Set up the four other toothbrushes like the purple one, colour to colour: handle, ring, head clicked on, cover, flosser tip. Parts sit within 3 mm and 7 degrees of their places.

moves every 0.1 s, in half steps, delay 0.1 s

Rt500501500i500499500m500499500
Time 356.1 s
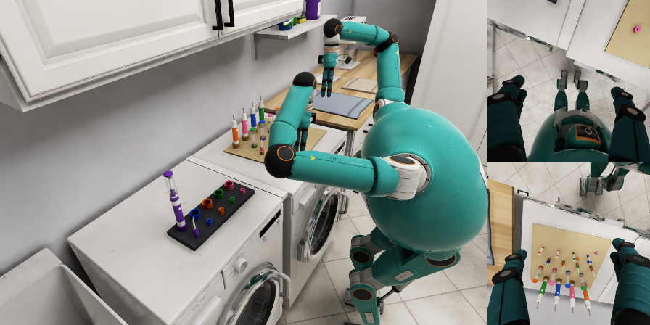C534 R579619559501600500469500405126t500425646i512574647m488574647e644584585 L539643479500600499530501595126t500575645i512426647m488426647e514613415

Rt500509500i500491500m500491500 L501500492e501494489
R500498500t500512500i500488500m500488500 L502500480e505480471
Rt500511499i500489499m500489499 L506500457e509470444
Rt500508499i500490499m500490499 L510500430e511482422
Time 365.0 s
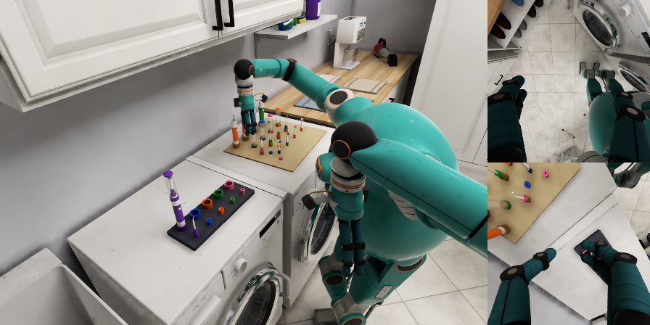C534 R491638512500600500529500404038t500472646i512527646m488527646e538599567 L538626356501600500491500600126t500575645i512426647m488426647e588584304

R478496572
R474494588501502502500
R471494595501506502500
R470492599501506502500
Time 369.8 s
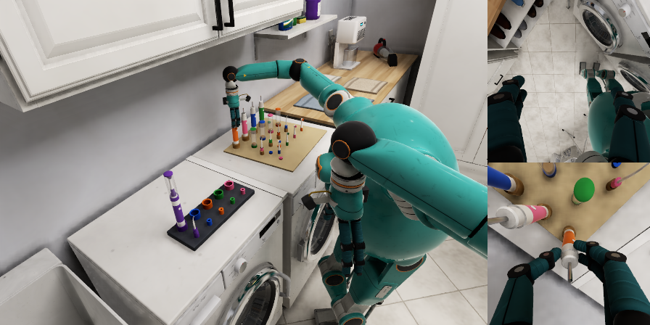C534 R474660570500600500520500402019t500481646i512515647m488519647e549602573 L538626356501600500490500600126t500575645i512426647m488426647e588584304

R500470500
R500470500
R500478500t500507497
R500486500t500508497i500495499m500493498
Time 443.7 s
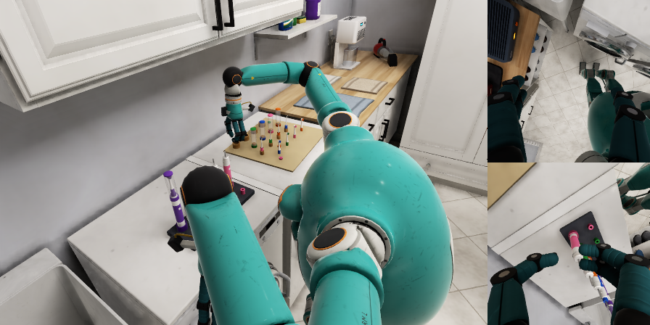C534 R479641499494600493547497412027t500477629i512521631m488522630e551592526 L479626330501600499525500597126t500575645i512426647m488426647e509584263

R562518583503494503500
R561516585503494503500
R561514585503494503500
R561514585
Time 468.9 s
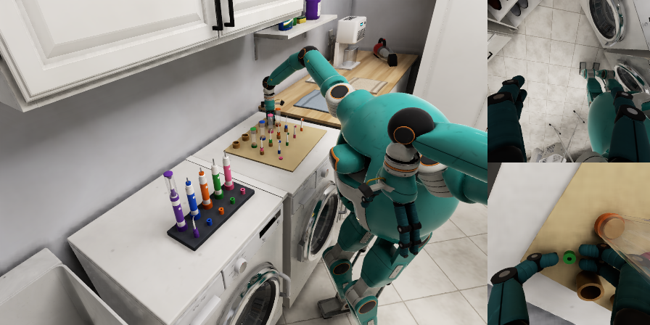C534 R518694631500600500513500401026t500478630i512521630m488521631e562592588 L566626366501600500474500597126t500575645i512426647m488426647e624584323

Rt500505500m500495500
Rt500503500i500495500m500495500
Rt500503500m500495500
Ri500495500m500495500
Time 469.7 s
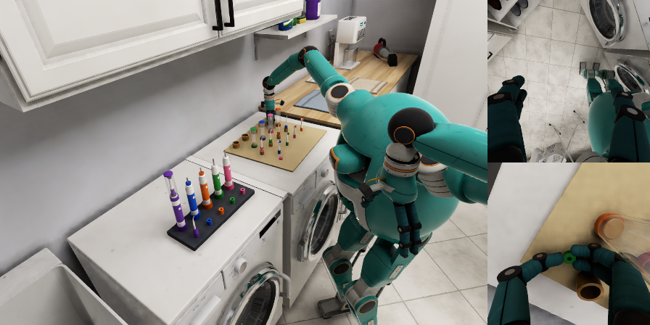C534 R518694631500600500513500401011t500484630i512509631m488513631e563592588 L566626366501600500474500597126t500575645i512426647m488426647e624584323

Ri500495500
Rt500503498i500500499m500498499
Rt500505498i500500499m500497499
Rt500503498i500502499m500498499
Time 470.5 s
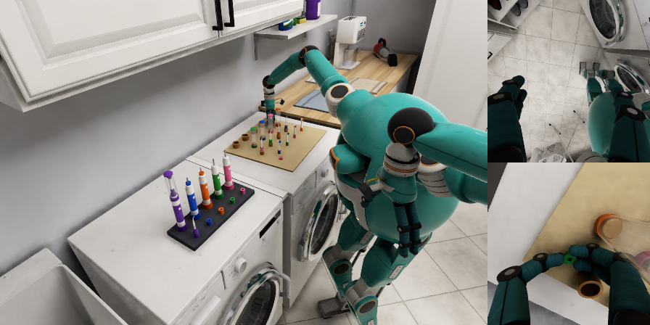C534 R519692631500600500513500401008t500485629i512508630m488513631e563592588 L565626366501600500474500597126t500575645i512426647m488426647e624584323

R502444499
R502436499
R502432499
R499430498i500498499
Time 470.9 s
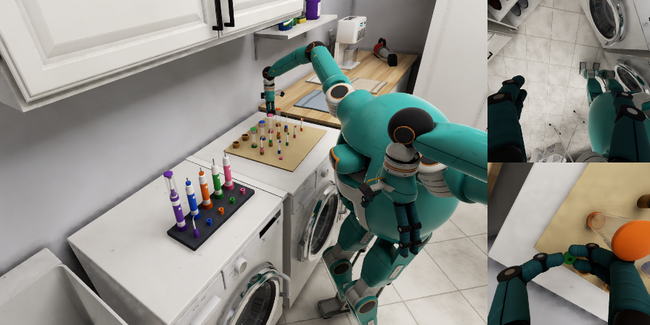C534 R519678631500600500513500401008t500485629i512508630m488513631e572587587 L566626366501600500474501597126t500575645i512426647m488426647e624584323

R500440500m500496498
R500460500t500503499
R500476500
R500488500
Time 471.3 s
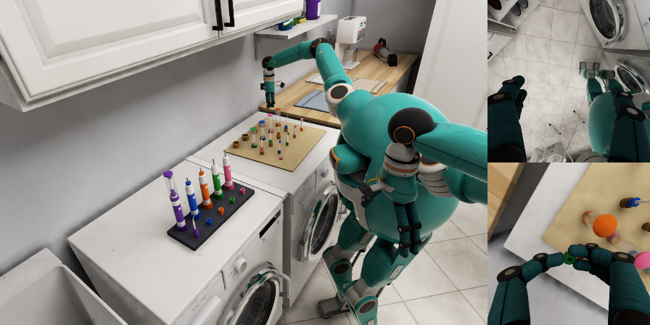C534 R519668631500600500513500401008t500486629i512507630m488513631e575584587 L566626366501600500474500597126t500575645i512426647m488426647e624584323

R500494500i500498499
hold
hold
hold
R497488497
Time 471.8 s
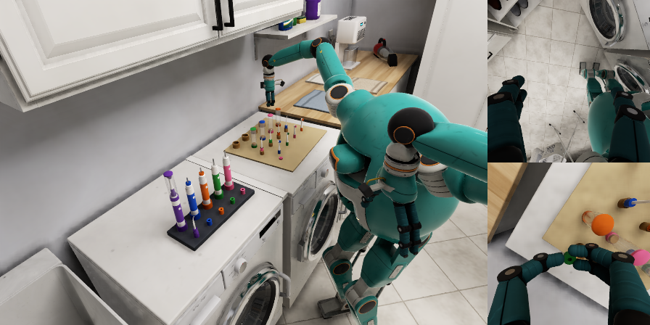C534 R519667631500600500513500401008t500486629i512507630m488513631e575584587 L566626366501600500474500597126t500575645i512426647m488426647e624584323

R496474488
R490460469
R481452448e525488495
R474452426e523488494
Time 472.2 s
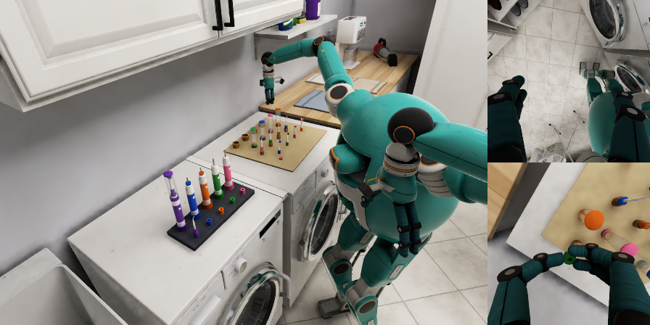C534 R517660626500600500513500401007t500486629i512507630m488513631e579582586 L566626366501600500474501597126t500575645i512426647m488426647e624584323

R467456411497500500500e518486493
R464464405e509488495
R463470404498498501500e503492497
R464478401e495498497
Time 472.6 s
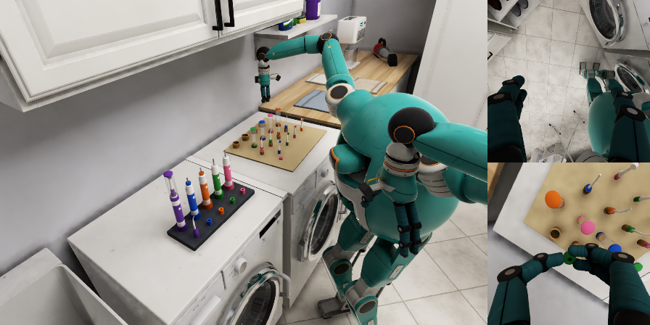C534 R510651607500600500513500401007t500486629i512507630m488513631e581579585 L566626366501600500474501597126t500575645i512426647m488426647e624584323

R464478401496498501500e487500500
R462480399496496501500e480504501
R464482401496496501500e474506503
R464488398496496501500m500495497e464510503
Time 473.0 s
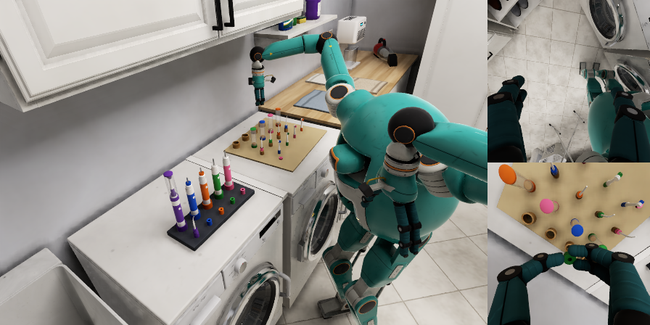C534 R503646588499600499515500401007t500486629i512507630m488513631e579579584 L566626366501600500474501597126t500575645i512426647m488426647e624584323

R462484399496498501500e461512503
R462488399496496501500e450516502
R464488398496496501500e444520501
R464486398496496501500
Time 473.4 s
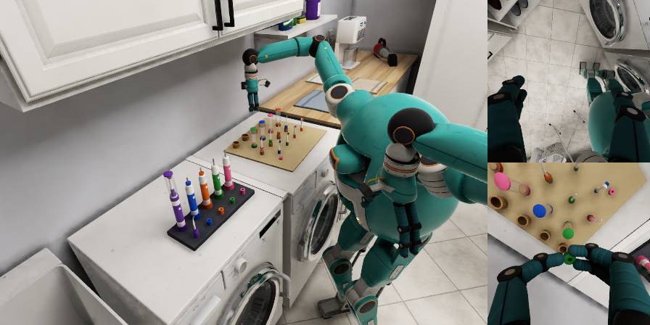C534 R495643565498600497518498402007t500486629i512507630m488513631e570582585 L566626366501600500474501597126t500575645i512426647m488426647e624584323

R465488400496496501500
R465486400496496501500
R464484398497496503500
R464486398497496503500
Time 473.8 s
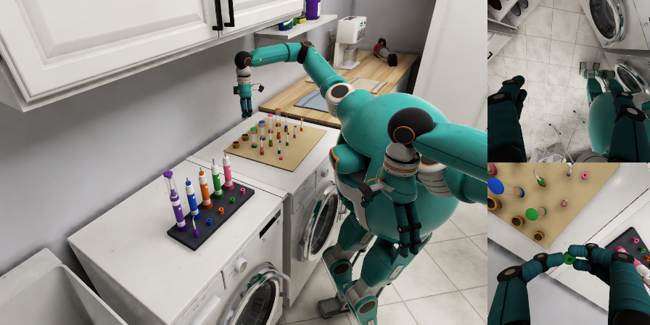C534 R486639540497600495521496402007t500486629i512507630m488513631e549589582 L566626366501600500474501597126t500575645i512426647m488426647e624584323

R465486400496496501500
R465484400
R464484401497498500500e415518446
R461488401e420514439
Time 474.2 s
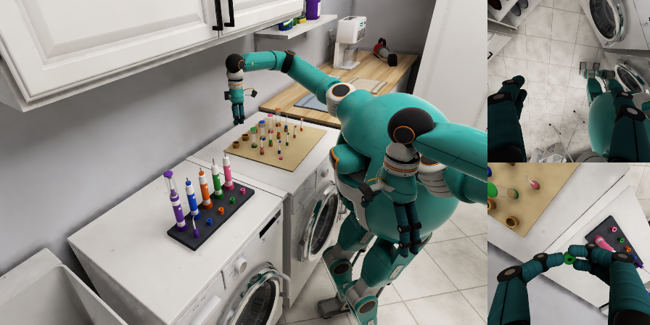C534 R478635517496600493524494403007t500486629i512507630m488513631e530595573 L566626366501600500474501597126t500575645i512426647m488426647e624584323

R461488401498498501500e425512432
R458490400498498501500e430510426
R458492403e437504419
R456504402
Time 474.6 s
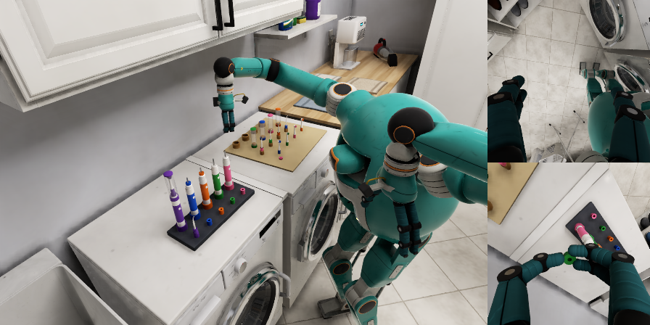C534 R469633496496600493525494403007t500486629i512507630m488513631e514597556 L566626366501600500474501597126t500575645i512426647m488426647e624584323

R457504406498500501500
R464518424
R472528443
R484534467
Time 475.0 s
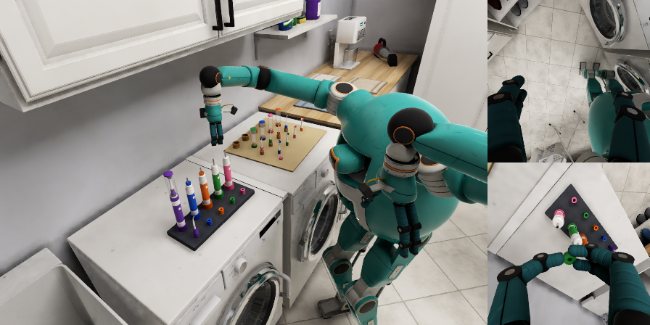C534 R462635478496600493525494403007t500486629i512507630m488513631e506598542 L565626366501600500474501597126t500575645i512426647m488426647e624584323

R493536485
R497524497
R500514500
R500506500
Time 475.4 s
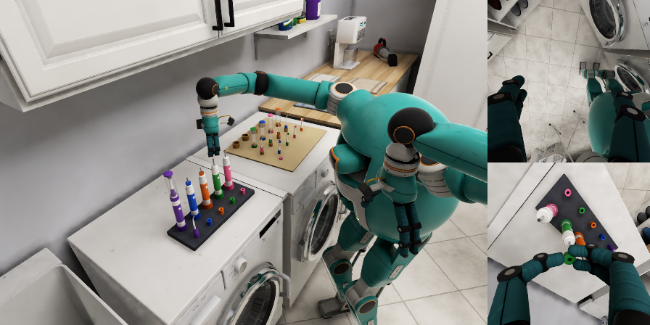C534 R459641473495600492525494403007t500486629i512507630m488513631e504601538 L566626366501600500474501597126t500575645i512426647m488426647e624584323

R500504500
R500502500
R500502500
hold
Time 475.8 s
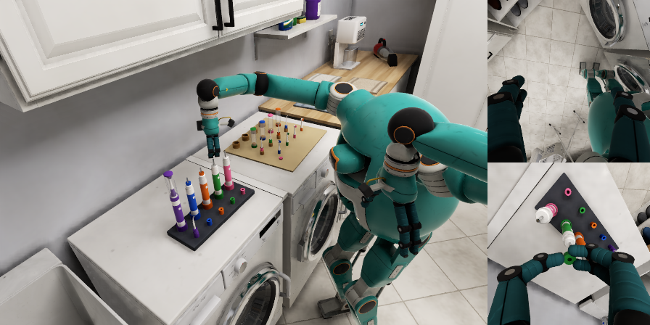C534 R459642473495600492525494403007t500486629i512507630m488513631e504602539 L566626366501600500474500597126t500575645i512426647m488426647e624584323

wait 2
R500506497
R501512494
R502516496
R502516496
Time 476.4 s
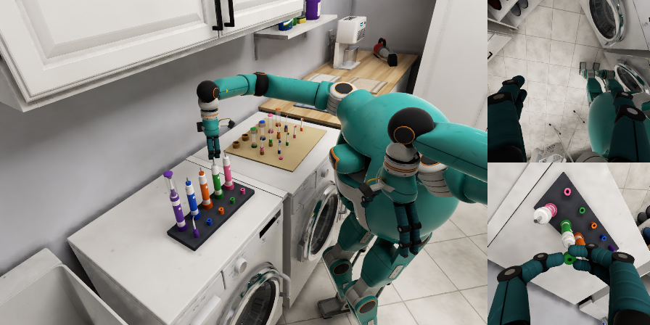C534 R459644473495600492525494403007t500486629i512507630m488513631e504602538 L566626366501600500474500597126t500575645i512426647m488426647e624584323

R502516499
R500518500
R498522501
R500528500
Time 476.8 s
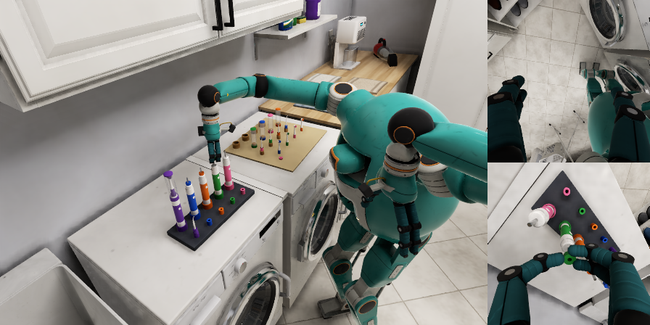C534 R460648472495600492525493403007t500486629i512507630m488513631e504605539 L566626366501600500474500597126t500575645i512426647m488426647e624584323

R500526500
R500518500
R500508500
hold
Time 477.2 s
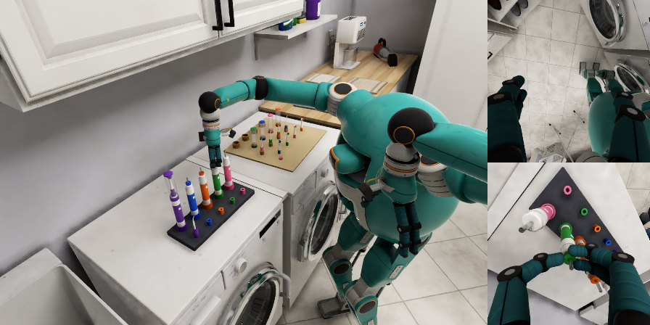C534 R460653472495600492525493403007t500486629i512507630m488513631e504607539 L566626366501600500474500597126t500575645i512426647m488426647e624584323

hold
R500500500502500499500t500501500i500499500m500497499
Rt500500501i500499500m500499500
Rt500498500i500502500m500502500
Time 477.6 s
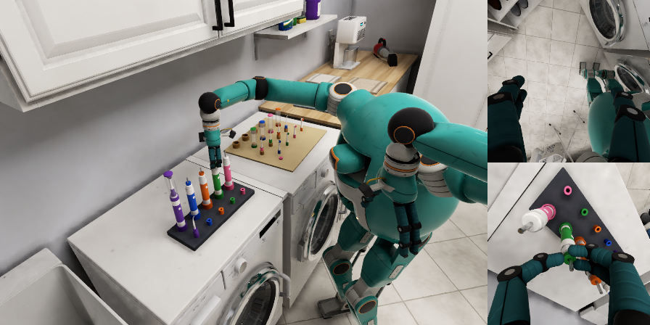C534 R460653472496600493525494403008t500485629i512507630m488513631e504607539 L566626366501600500474500597126t500575645i512426647m488426647e624584323

Rt500497500i500503500m500503500
Rt500496500i500505500m500504500
R500498500t500493500i500512500m500507500
R500488500t500496500m500505500
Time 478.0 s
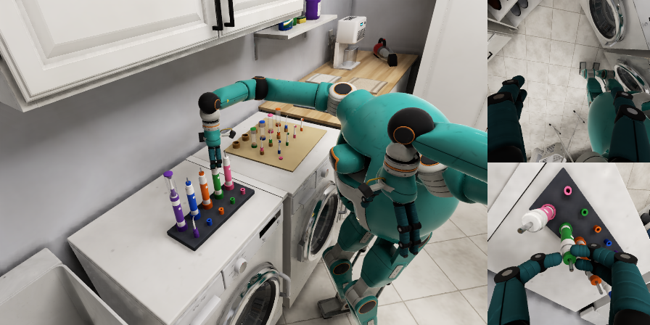C534 R460653472496600493525494403018t500480630i512513630m488517631e504607539 L565626366501600500474500597126t500575645i512426647m488426647e624584323

R500476500
R500462500
R501454502
R509456508
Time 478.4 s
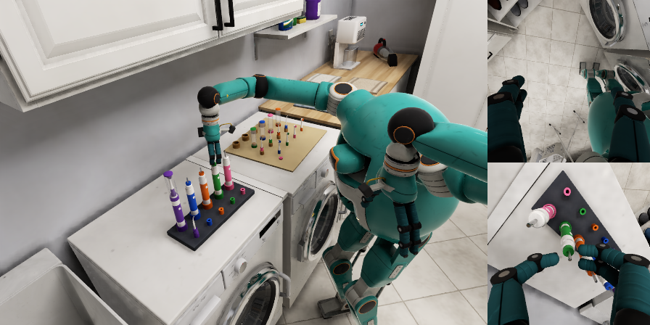C534 R460645472496600493525494403025t500478629i512520630m488520631e504603538 L566626366501600500474500597126t500575645i512426647m488426647e624584323

R519468518
R527482524
R528490529
R523496522500500500500
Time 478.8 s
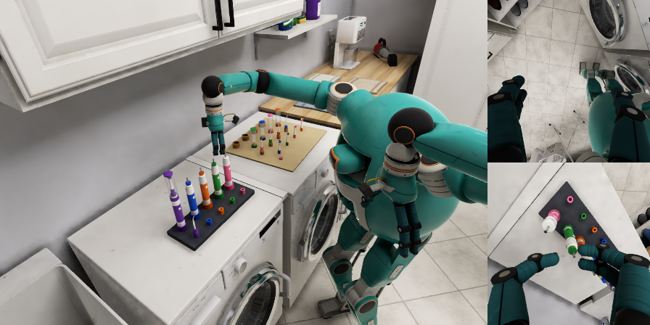C534 R464640477495600493525494403025t500478629i512520630m488520631e506601542 L566626366501600500474500597126t500575645i512426647m488426647e624584323

R514496511
R505498503
R501500502
hold
hold
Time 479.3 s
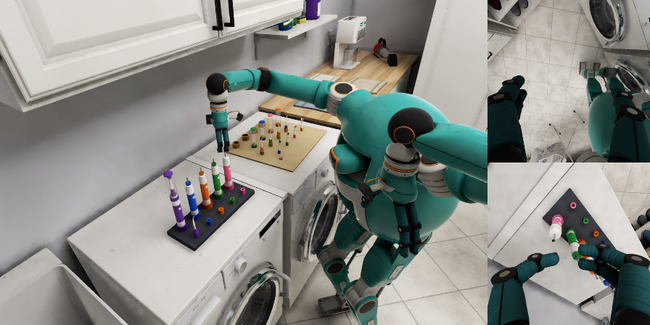C534 R467640479495600493525494403025t500478629i512520630m488520631e508600546 L566626366501600500474500597126t500575645i512426647m488426647e624584323

B500501499
B502503495
B506508486
B511514475
B515520466
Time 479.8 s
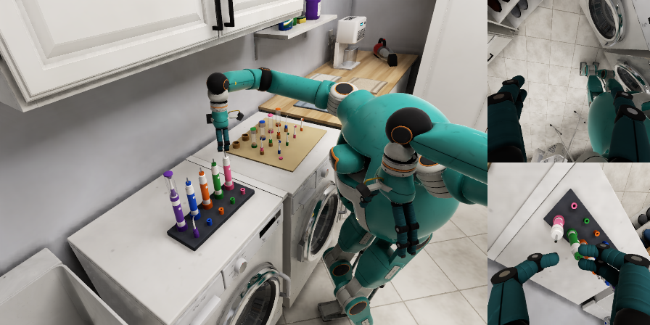C534 R467640481495600493523494403025t500478629i512520630m488520631e509600547 L563626365501600499476501597126t500575645i512426647m488426647e621584321

B518524458
B521528451
B523530446
B525532442
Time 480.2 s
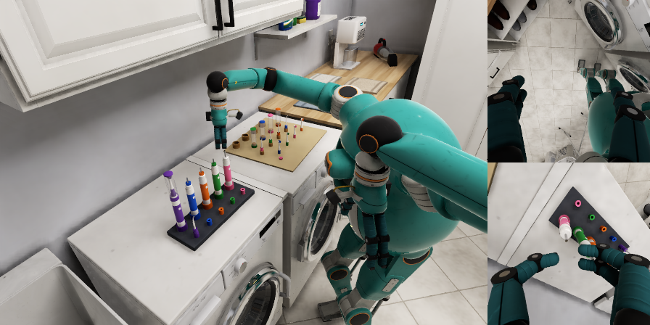C534 R466640486494600494509494401025t500478629i512520630m488520631e518600546 L544626358501600499490501600126t500575645i512426647m488426647e590584304

B526533440
B526533440
B525532442
B523530447
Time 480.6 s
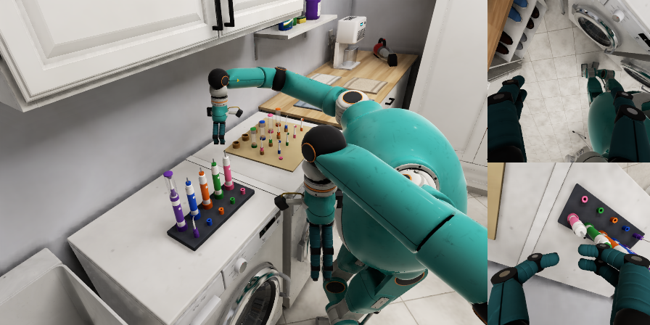C534 R465640494493600495492494400025t500478629i512520630m488520631e526600544 L522626354501600499507501600126t500575645i512426647m488426647e563584295

B521527452
B518523458
B514519466
B510513476
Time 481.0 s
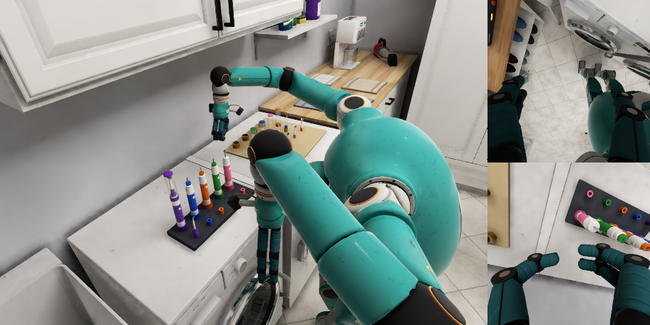C534 R466640501492600496476494403025t500478629i512520630m488520631e535600541 L499626354501600499523500597126t500575645i512426647m488426647e528584289

B506508486
hold
hold
R512504506t500499500i500501500m500501499 B500500500
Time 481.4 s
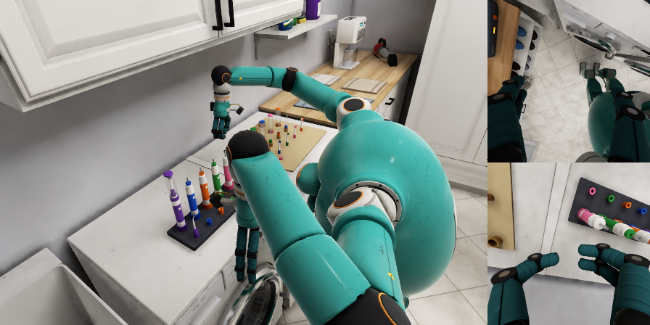C534 R466640503492600496473494404025t500478629i512520630m488520631e536600540 L494626355501600499526500596126t500575645i512426647m488426647e523584288

R522510511
R538518521m500501500
R555522530500496500500
R571524540502484499500
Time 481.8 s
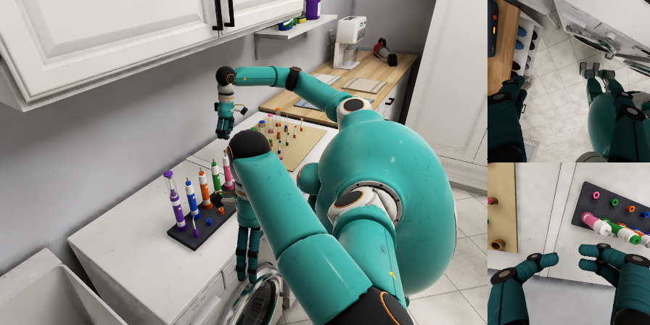C534 R471642505492600496473494404027t500478629i512521630m488521630e541601543 L494626355501600499526500596126t500575645i512426647m488426647e523584289

R581526545502470499500
R583528546503454497500
R583528546505440496500
R582526544506430495500
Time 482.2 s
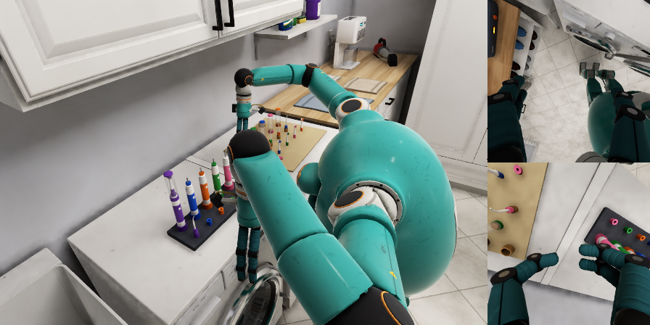C534 R490649516494600496501496400027t500477629i512521630m488522631e564600552 L494626355501600499526500596126t500575645i512426647m488426647e523584288

R582526544506424495500
R582528544507428497500
R582530544506436498500
R578536542504452499500
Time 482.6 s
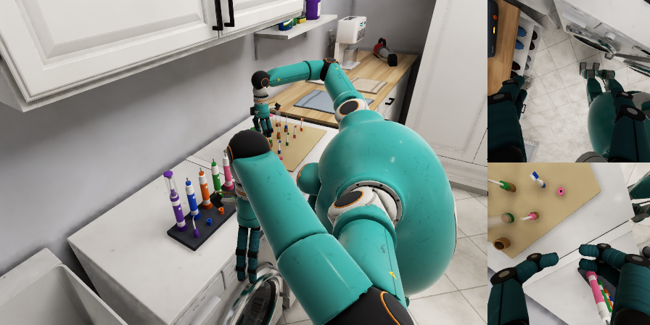C534 R509655526499600499552499415027t500477629i512521630m488522631e584594552 L494626355501600499526500596126t500575645i512426647m488426647e523584288

R572544542504470499500
R560550536
R545552528
R527548517
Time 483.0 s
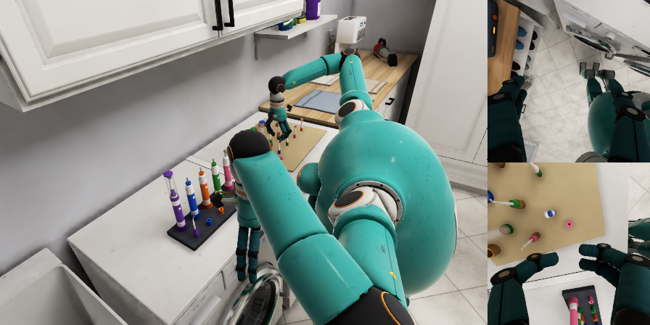C534 R524666534500600500567500426027t500477629i512521630m488522631e596587548 L494626355501600499526500596126t500575645i512426647m488426647e523584288

R511540507
R501526502
R500512500
hold
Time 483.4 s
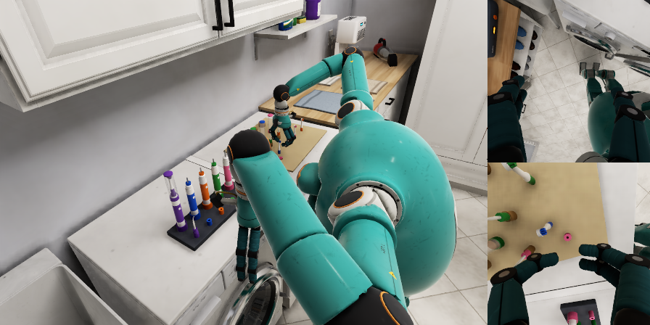C534 R526673536500600500567500426027t500477629i512521630m488522631e596588548 L494626355501600499526500596126t500575645i512426647m488426647e523584288

R500500500500498500500
hold
hold
R498512504
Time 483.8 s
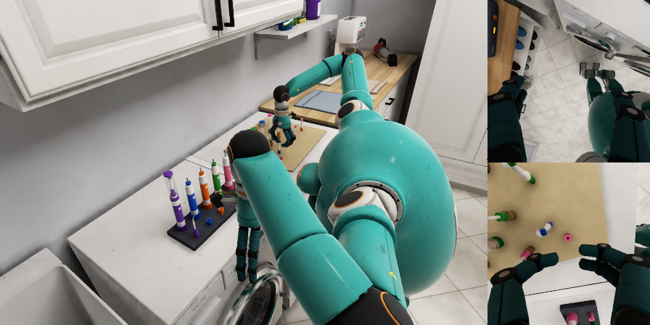C534 R526673536500600500568500426027t500477629i512521630m488522631e596588548 L494626355501600499526500596126t500575645i512426647m488426647e523584288

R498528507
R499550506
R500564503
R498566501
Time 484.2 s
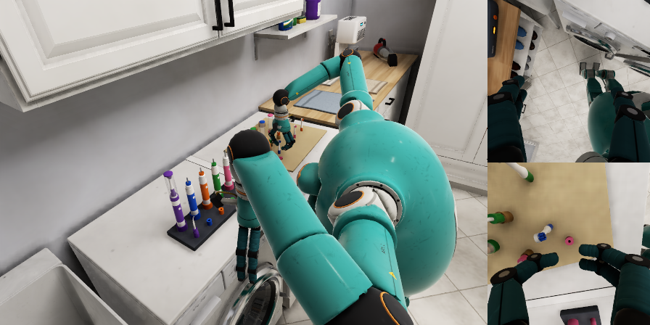C534 R526679537500600499568500426027t500477629i512521630m488522631e594590550 L494626355501600499526500596126t500575645i512426647m488426647e523584288

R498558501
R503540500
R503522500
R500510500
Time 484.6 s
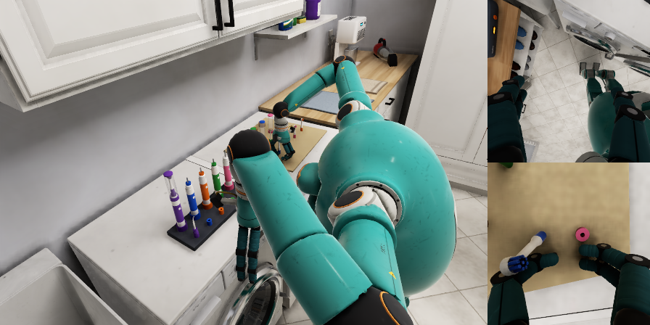C534 R526692537500600499568500426027t500477629i512521630m488522631e590597552 L494626355501600499526500596126t500575645i512426647m488426647e523584288

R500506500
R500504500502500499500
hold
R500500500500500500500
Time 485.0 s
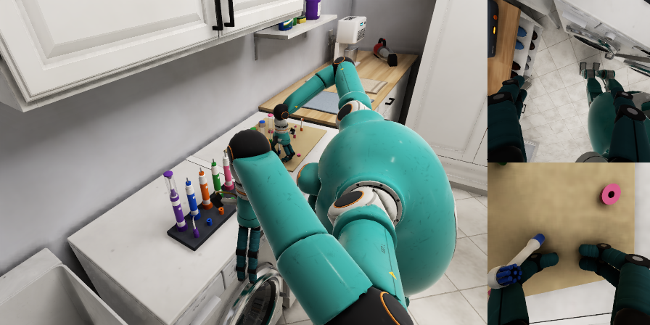C534 R526693537500600500568500426027t500477629i512521630m488521630e590597552 L494626355501600499526500596126t500575645i512426647m488426647e523584288

hold
hold
R500488500
R500470500
R497442497
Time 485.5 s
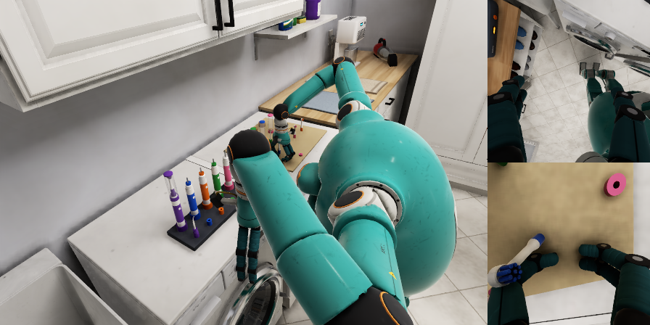C534 R526692537500600500568500426027t500477629i512521630m488522631e591596552 L494626355501600499526500596126t500575645i512426647m488426647e523584288

R497422493
R495422481
R494430474
R506442482
